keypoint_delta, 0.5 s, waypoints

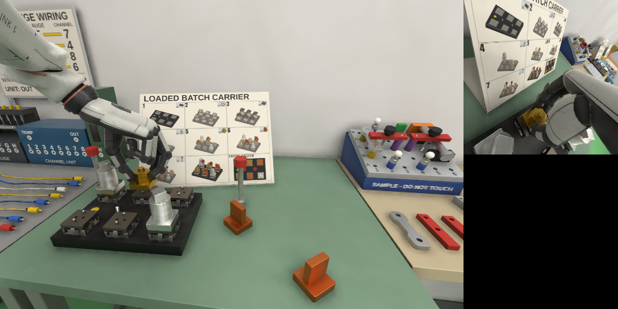R -229 253 482, 0 100 -1, 91 0 41, 30, tips 21 41 176, 34 92 178, 9 93 178, -14 61 79, -31 60 72. Base. Camera 1180, 0 40 92, 100 1 0

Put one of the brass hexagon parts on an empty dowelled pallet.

R499508501514500505487500493t504524493i498488497m500489496r500500500l501499501 B500500500
